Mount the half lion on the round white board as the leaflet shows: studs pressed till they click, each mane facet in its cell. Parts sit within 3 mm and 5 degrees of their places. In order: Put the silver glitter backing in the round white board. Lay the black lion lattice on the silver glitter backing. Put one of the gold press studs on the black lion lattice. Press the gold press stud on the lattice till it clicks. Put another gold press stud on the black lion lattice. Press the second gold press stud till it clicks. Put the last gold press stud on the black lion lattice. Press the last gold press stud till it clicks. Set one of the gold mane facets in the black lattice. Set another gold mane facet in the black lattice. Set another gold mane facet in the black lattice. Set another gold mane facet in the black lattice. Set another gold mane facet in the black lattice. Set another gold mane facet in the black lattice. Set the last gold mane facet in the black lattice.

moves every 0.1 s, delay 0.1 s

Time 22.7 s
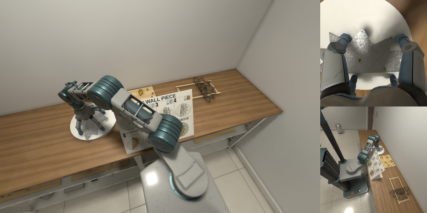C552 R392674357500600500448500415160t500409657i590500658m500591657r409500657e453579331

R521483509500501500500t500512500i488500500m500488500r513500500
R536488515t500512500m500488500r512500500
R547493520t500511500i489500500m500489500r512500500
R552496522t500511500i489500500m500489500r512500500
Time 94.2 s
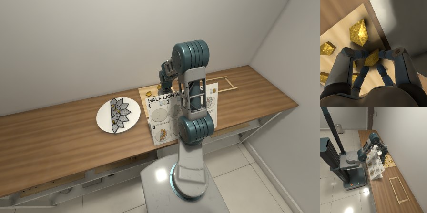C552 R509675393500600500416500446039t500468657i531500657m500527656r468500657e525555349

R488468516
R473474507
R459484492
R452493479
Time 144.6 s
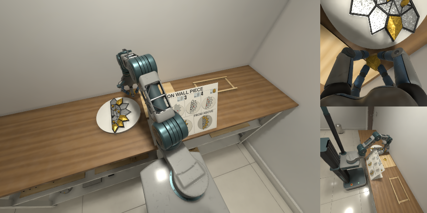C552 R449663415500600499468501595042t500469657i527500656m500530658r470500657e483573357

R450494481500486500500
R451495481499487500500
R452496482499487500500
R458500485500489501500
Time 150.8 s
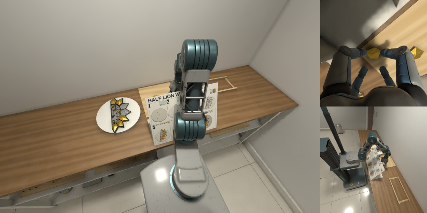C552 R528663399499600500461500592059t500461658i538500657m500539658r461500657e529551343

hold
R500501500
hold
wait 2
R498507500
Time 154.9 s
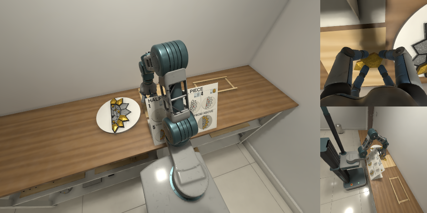C552 R482662396499600500415499552045t500468657i532500657m500532657r468500657e507553343

R450496496500481501500
R450497497500482501500
R449498497500481501500
R450498497500481501500
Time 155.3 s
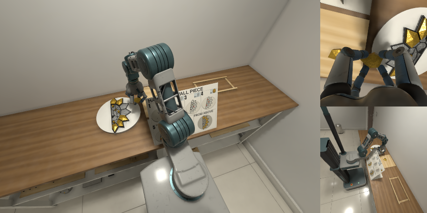C552 R458660394498600499403498524045t500468657i532500657m500532657r468500657e497556344

R452498497500482501500
R455499497500483501500
R465505497500487501500
R477511498501491501500
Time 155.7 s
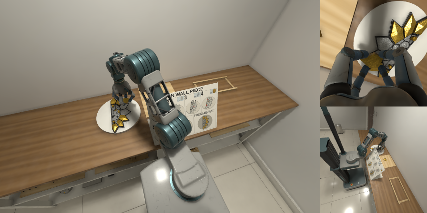C552 R439660392498600498400498498045t500468657i532500657m500532657r468500657e485562346

R489513499
R496512500
R499510500
R500507501
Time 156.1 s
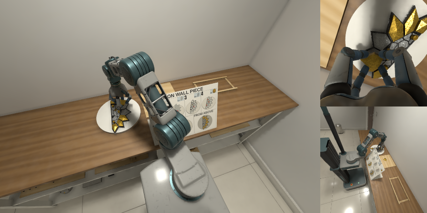C552 R434665392497600498400497493045t500468657i532500657m500532657r468500657e480565347

R500505500
R501503500
R500502500
hold
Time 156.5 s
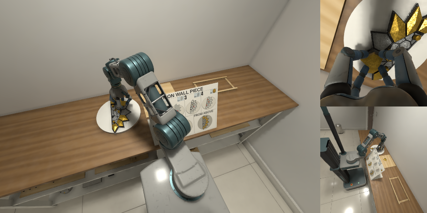C552 R434667392497600498400497493045t500468657i532500657m500532657r468500657e480566348

hold
R500500500
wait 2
R500506500500499499500
R500511500501499498500
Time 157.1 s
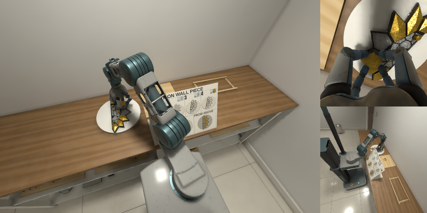C552 R434667392497600498400497493045t500468657i532500657m500532657r468500657e480566348

R500513500
R500511499t500502500m499496499r504500499
R500507500t500501500i499500500m500499500r501500500
Rt500499500i501500500m500501500r499500500
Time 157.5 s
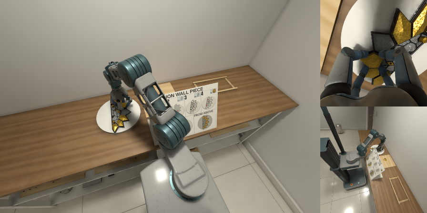C552 R434672392499600499400499492045t500468657i532500657m500532657r468500657e477568348

Rt500498500i503500500m500503500r497500500
hold
hold
Ri499500500
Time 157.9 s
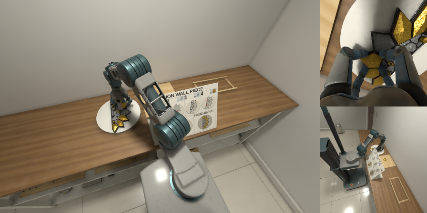C552 R434673392499600499400498492048t500466658i535500657m500533657r465500657e477569349

Ri499500500
Rm500503501
R500499500
R500498500m500504501
hold
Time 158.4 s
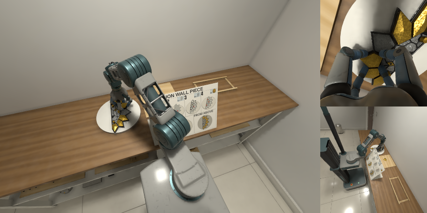C552 R434672392499600499400498492049t500466658i534500657m500534657r465500657e477569349

Rt500499500i501500500m500501500
hold
Rt500499500
hold
R501496500
R502489501i501500501
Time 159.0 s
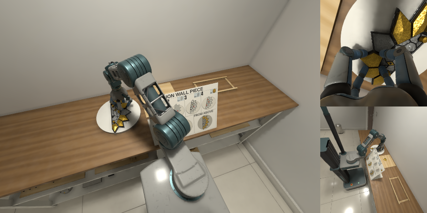C552 R434672392499600499400499492052t500465658i535500657m500536658r465500657e477569348

R510483504t500494500i506500501m500505500r494500500
R522482508500502500500
R536486513500503500500i505500500
R545490517500504500500
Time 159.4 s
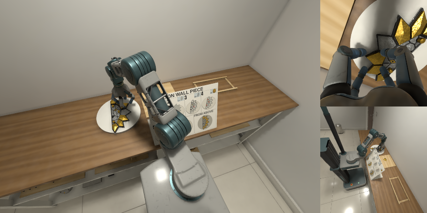C552 R440666394499600500400499494061t500460658i540500658m500540658r460500657e482565348

R549494519499504499500m500501500
R550495519499503499500
R549496519500503499500
R550497519500504499500
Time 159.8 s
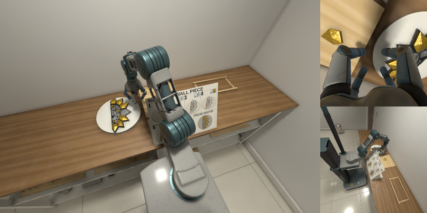C552 R460663402499600499400499498063t500459658i541500658m500541658r459500657e494561350

R550498519500504499500
R549498519500504500500
R545499517501503500500
R538500514500503499500
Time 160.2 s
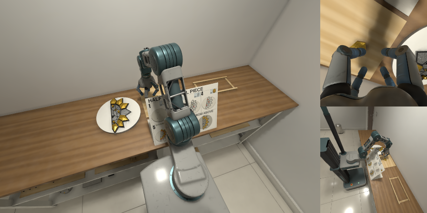C552 R481662410499600500400499504063t500459658i541500658m500541658r459500657e505560353

R526503510500502499500
R514506506
R506507502
R502505500
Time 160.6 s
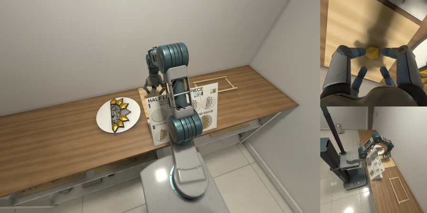C552 R490663414500600500400500506063t500459658i541500658m500541658r459500657e511560356

R500503500
hold
hold
hold
hold
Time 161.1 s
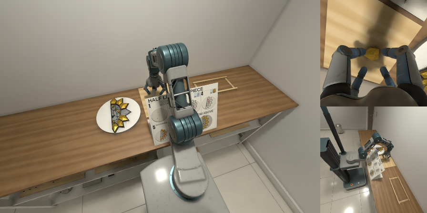C552 R490665414500600500400500506063t500459658i541500658m500541658r459500657e511561356

R500507500
R500515500
R500523500
R500526500
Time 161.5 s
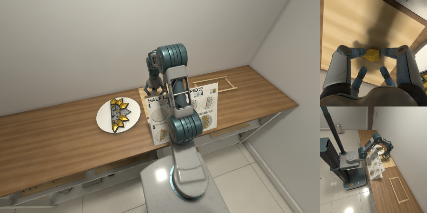C552 R490668414500600500400500506063t500459658i541500658m500541658r459500657e510562358

R500522499
R500515499
R500507500
hold
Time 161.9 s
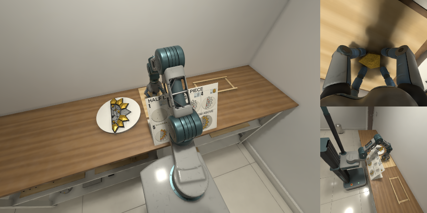C552 R490677414500600500400500506063t500459658i541500658m500541658r459500657e509566361

hold
R500500500t500505500i495500500m500494500r505500500
hold
Rt500505500i495500500r505500500
Rt500505500i495500500m500495500r505500500
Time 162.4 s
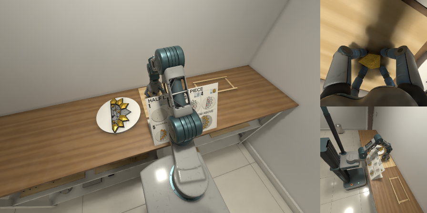C552 R490677414500600500400500506056t500462658i538500658m500537658r462500657e509566361

Rt500503499i496500499m500496499r503500499
Rt500504498i494500498m500494498r505500498
Rm500494498
Rt500503499
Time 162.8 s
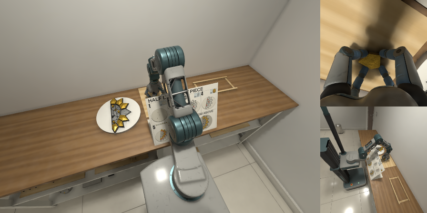C552 R490677414500600500400500506050t500465657i535500657m500535657r465500657e509566361

Rr504500499
Ri496500499
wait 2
R499491499
R495483497500501500500
R484478490500505501500
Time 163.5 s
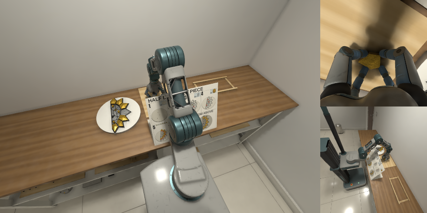C552 R490677414500600500400500506050t500465657i535500657m500534657r465500657e509565361

R472479481499510502500
R461481475498514503500
R456484471498516503500
R454486469498517503500
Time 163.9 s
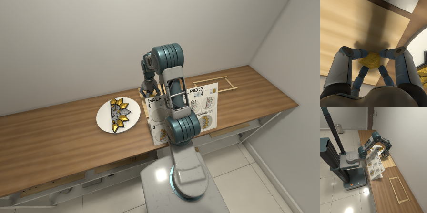C552 R480667407497600499402498519050t500465657i535500657m500534657r465500657e506560354

R452487468498517503500
R452489469498517504500
R452491469499516504500
R453493469499516503500
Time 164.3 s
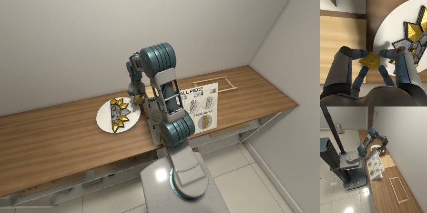C552 R460662394493600498410494543050t500465657i535500657m500534657r465500657e497556345

R455494469498515503500
R464500476498513503500
R475507483499509502500
R486512491499505501500
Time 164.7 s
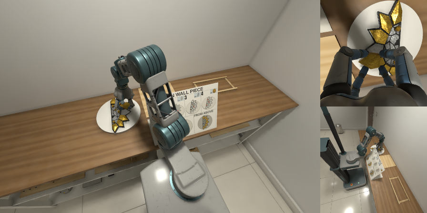C552 R442660382488599499422492561050t500465657i535500657m500534657r465500657e490555338

R494514496
R499511499500500501500
R500507500
R500504500
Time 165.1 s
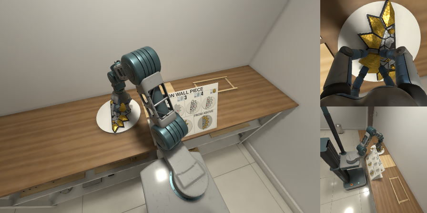C552 R438665379487599499425491565050t500465657i535500657m500534657r465500657e486556338

R500503500
hold
R500501500
hold
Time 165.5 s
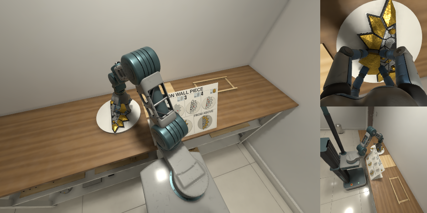C552 R438667379487599499424491565050t500465657i535500657m500534657r465500657e485557339

hold
hold
R501506500
R500511500
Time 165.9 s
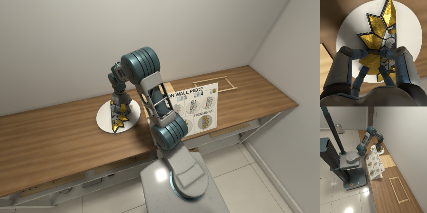C552 R438667379487599499424491565050t500465657i535500657m500534657r465500657e485557339

R500513501
R500511500t500502500i497500499m500496499r503500500
R500506500t500501500i499500500m500499500r501500500
R500502500t500499500i501500500m500501500r499500500
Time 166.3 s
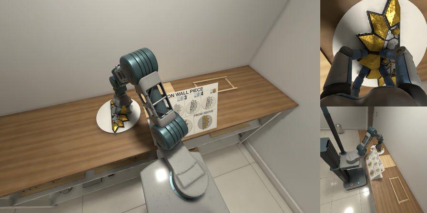C552 R438672379487599499424491565051t500465657i535500657m500534657r465500657e484559341

Rt500498500i502500500m500502500r498500500
Rm500502500
hold
hold
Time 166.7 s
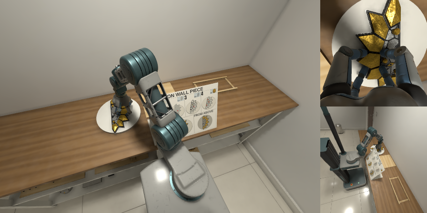C552 R438672379487599499424491565054t500463657i537500657m500536657r463500657e483559341

hold
Rm500501500
R501499500
R500498500
R500498500
Ri501500500m500501500
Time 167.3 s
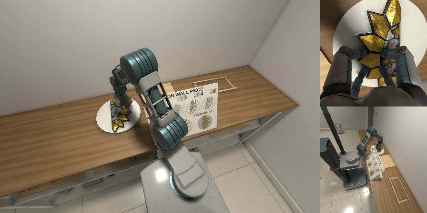C552 R438672379487599499424491565055t500463657i537500657m500537658r463500657e484559341

Rt500499500r499500500
Rm500501500
Ri501500500
R500496500
R500488499
R499479495500501499500t500488500i512500500m500512500r488500500
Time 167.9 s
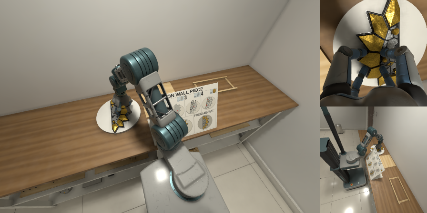C552 R438670379487599499424491565057t500462657i538500657m500538658r462500657e484559341

R497471489t500476500i524500500m500524500r476500500
R494465480500500497500t500471500i529500500m500529500r470500500
R493463470500500495500
R491463463500500495500
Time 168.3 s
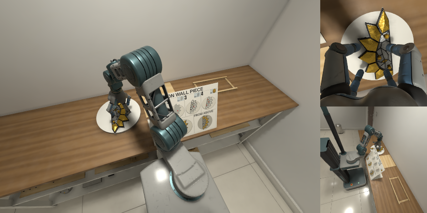C552 R436658373490599499425493565106t500436658i562500658m500561658r438500658e487554334

R490462462500500495500
R491465465500500495500
R492470469500500495500m500501500
R493477476500500496500
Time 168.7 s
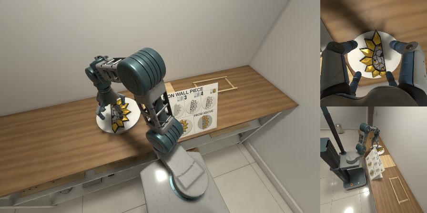C552 R433643358496600500424497565119t500431658i569500658m500569658r431500657e489549321

R495484485500500497500
R498491491
R499495495
hold
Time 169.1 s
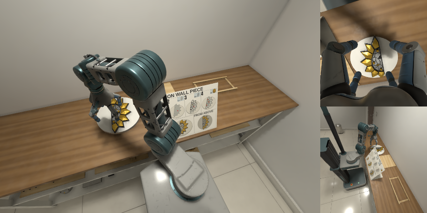C552 R431637352499600500424499565119t500431658i569500658m500569658r431500657e489548315

R499499499
hold
R500500500
hold
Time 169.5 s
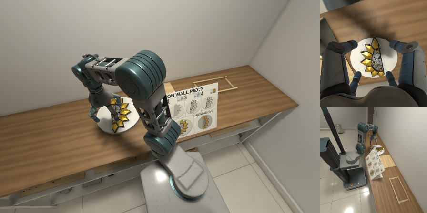C552 R431636351500600500424500565119t500431658i569500658m500569658r431500657e489548315

hold
hold
hold
hold
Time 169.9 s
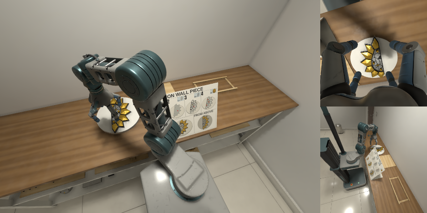C552 R431636351500600500424500565119t500431658i569500658m500569658r431500657e489548315

hold
hold
hold
hold
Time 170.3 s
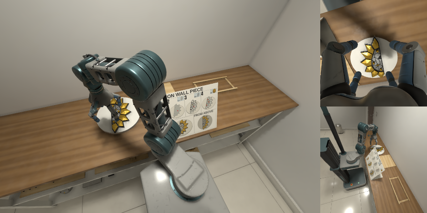C552 R431636351500600500424500565119t500431658i569500658m500569658r431500657e489548315

done
